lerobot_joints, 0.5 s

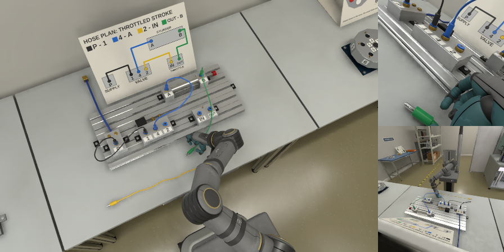R joints -38 65 -63 110 -66 -72 89, 509 10 868, -10 30 -95, 95 31 0, 14, tips 14 21 90, 14 58 91, 5 37 62. Torso joints 581. Camera 191 247 2048, 32 -21 -92, -44 -89 4
{"j1.pos": -38.3, "j2.pos": 64.8, "j3.pos": -62.7, "j4.pos": 110.0, "j5.pos": -65.6, "j6.pos": -72.3, "j7.pos": 89.1, "grip.pos": 17, "thumb_x.pos": 14.3, "thumb_y.pos": 21.0, "thumb_z.pos": 90.2, "index_x.pos": 14.2, "index_y.pos": 57.9, "index_z.pos": 91.3, "middle_x.pos": 5.1, "middle_y.pos": 36.6, "middle_z.pos": 62.2, "t1.pos": 581.5}

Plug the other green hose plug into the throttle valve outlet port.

{"j1.pos": -39.2, "j2.pos": 66.0, "j3.pos": -59.9, "j4.pos": 110.6, "j5.pos": -62.5, "j6.pos": -70.1, "j7.pos": 87.8, "grip.pos": 9, "thumb_x.pos": 14.3, "thumb_y.pos": 25.0, "thumb_z.pos": 90.2, "index_x.pos": 14.2, "index_y.pos": 52.9, "index_z.pos": 91.3, "middle_x.pos": 5.1, "middle_y.pos": 36.1, "middle_z.pos": 62.6, "t1.pos": 581.5}
